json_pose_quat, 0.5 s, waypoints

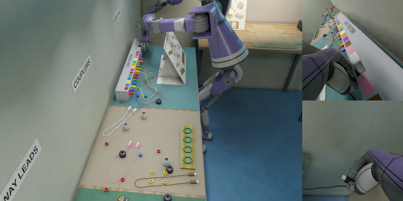R 616 -240 158, 1 -1 -100, 100 -8 1, 8, tips 14 36 124, 23 59 125, 5 59 125, -10 43 56. L 533 48 56, 0 0 -100, 34 -94 0, 10, tips 13 -35 124, 22 -60 126, 6 -60 126, -11 -43 56. Base. Camera -344 1706 966, 35 -71 -60, -90 -44 -1
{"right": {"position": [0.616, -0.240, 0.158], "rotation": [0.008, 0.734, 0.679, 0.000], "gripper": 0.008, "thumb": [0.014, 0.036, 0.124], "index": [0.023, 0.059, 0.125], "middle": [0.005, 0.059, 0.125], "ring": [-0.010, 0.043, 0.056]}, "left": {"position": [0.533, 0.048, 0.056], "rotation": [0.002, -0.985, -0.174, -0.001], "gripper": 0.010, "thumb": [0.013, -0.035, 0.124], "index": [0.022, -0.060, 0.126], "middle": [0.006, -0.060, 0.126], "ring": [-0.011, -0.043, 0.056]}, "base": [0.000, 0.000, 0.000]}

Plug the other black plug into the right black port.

{"right": {"position": [0.617, -0.240, 0.157], "gripper": 0.000, "thumb": [0.016, 0.054, 0.117], "index": [0.021, 0.049, 0.121], "middle": [0.005, 0.050, 0.121], "ring": [-0.010, 0.042, 0.056]}, "left": {"position": [0.520, 0.045, 0.051], "rotation": [0.000, -0.984, -0.177, 0.001], "gripper": 0.021, "thumb": [0.015, -0.028, 0.124], "index": [0.023, -0.065, 0.126], "middle": [0.006, -0.064, 0.126], "ring": [-0.011, -0.042, 0.061]}}
